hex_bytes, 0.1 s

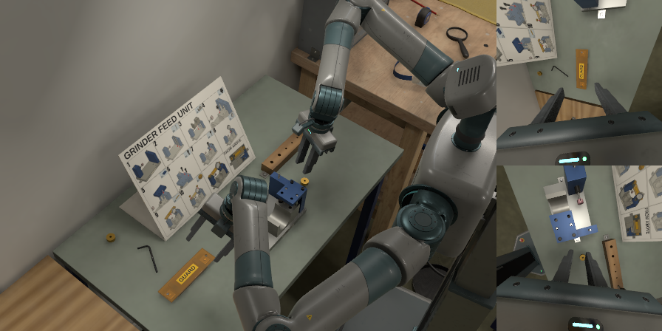R 216 1337 1165, -13 99 2, -48 -8 88, 30. L -55 1298 851, -39 92 6, 81 37 -46, 77. Camera 1487, 3 76 65, 100 -4 0

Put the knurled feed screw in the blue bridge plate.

7488E381C7C983C790BBF80080080080080080066F
